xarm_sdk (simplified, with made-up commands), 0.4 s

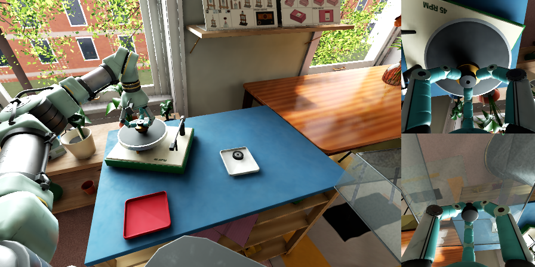R 398 -333 302, 0 0 -100, 0 100 0, 15, tips 0 -13 144, 14 10 144, -13 9 145. L 530 482 128, 0 0 -100, -87 49 0, 32, tips 0 24 132, 20 -11 133, -21 -12 133. Base. Head 24 38. Camera 105 35 533, 72 32 -62, 41 -91 0
right.set_servo_cartesian([398.0, -332.8, 301.7, -179.8, 0.0, 179.8])
right.set_gripper_position(88)
right.move_thumb(0.0, -12.7, 143.9)
right.move_index(13.9, 9.7, 144.4)
right.move_middle(-13.4, 9.4, 144.5)
left.set_servo_cartesian([530.2, 481.7, 128.5, 179.8, 0.0, -119.6])
left.set_gripper_position(189)
left.move_thumb(0.0, 24.2, 131.7)
left.move_index(19.7, -11.4, 132.8)
left.move_middle(-21.3, -12.2, 132.7)
base.move(0.0, 0.0, 0.0)
head.move(24.0, 38.0)

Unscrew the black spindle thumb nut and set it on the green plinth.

right.set_servo_cartesian([397.9, -332.3, 303.8, -179.9, 0.0, 179.8])
right.set_gripper_position(252)
right.move_thumb(2.0, 16.3, 123.9)
right.move_index(-32.1, -14.4, 80.4)
right.move_middle(33.2, -14.2, 88.5)
left.set_servo_cartesian([529.8, 481.6, 128.5, 180.3, 0.0, -182.6])
left.set_gripper_position(198)
left.move_thumb(0.0, 24.2, 132.8)
left.move_index(21.7, -12.4, 132.8)
left.move_middle(-21.9, -12.0, 132.7)
